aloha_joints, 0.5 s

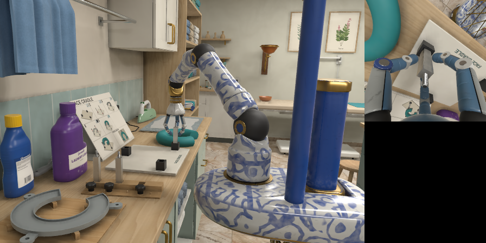R joints 44 44 -16 75 11 62 -152, 393 -453 104, -1 -2 -100, -3 100 -2, 32, tips 0 -24 144, 22 11 145, -22 10 145. Torso joints 591. Base. Camera 121 964 452, 16 -97 -20, -98 -17 2
[0.765, 0.765, -0.271, 1.303, 0.191, 1.091, -2.649, 0.23, 0.000, -0.024, 0.144, 0.022, 0.011, 0.145, -0.022, 0.010, 0.145, 0.591, 0.000, 0.000, 0.000]

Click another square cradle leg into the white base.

[0.686, 0.590, -0.271, 1.358, 0.142, 1.201, -2.567, 0.26, 0.000, -0.026, 0.146, 0.024, 0.013, 0.146, -0.023, 0.013, 0.147, 0.590, 0.000, 0.000, 0.000]
